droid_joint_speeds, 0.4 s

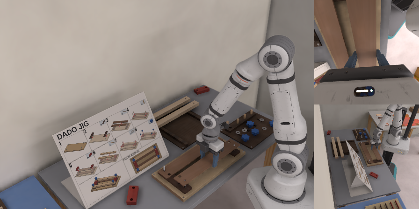R joints 39 10 143 -1 27 -71, 299 -196 913, 0 0 -100, -53 85 0, 56. Torso joints 492. Base. Camera 665 849 1922, -12 -83 -55, -98 17 -4

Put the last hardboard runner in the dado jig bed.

[0.00, 0.06, 0.01, 0.00, -0.07, 0.00, 0.58, 0.000, 0.000, 0.000, 0.000]
